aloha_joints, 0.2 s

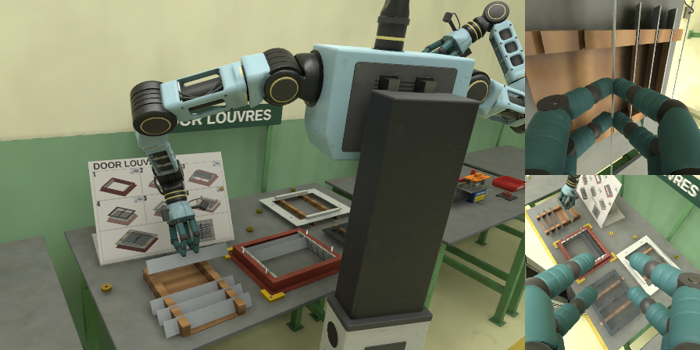R joints 7 72 44 115 132 -105 60, 326 -307 617, 20 73 -65, 96 -27 -1, 30, tips 19 -23 131, 19 23 131, -19 23 131, -19 -23 131. L joints 24 75 -72 89 93 -74 28, 203 403 91, -54 -20 -82, -77 -28 58, 0, tips 19 6 130, 19 -6 131, -19 -6 130, -19 6 130. Torso joints 894. Base. Camera -759 504 685, 90 -27 -35, -26 -96 9
[0.414, 1.301, -1.251, 1.557, 1.629, -1.289, 0.484, 0.00, 0.019, 0.006, 0.130, 0.019, -0.006, 0.131, -0.019, -0.006, 0.130, -0.019, 0.006, 0.130, 0.115, 1.252, 0.764, 2.004, 2.311, -1.835, 1.040, 0.27, 0.019, -0.023, 0.131, 0.019, 0.023, 0.131, -0.019, 0.023, 0.131, -0.019, -0.023, 0.131, 0.894, 0.000, 0.000, 0.000]

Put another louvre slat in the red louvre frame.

[0.414, 1.301, -1.251, 1.557, 1.630, -1.290, 0.484, 0.00, 0.019, -0.013, 0.119, 0.019, 0.025, 0.110, -0.019, 0.021, 0.111, -0.019, -0.023, 0.111, 0.115, 1.252, 0.765, 2.004, 2.311, -1.836, 1.041, 0.27, 0.019, -0.023, 0.132, 0.019, 0.023, 0.131, -0.019, 0.023, 0.131, -0.019, -0.023, 0.131, 0.894, 0.000, 0.000, 0.000]
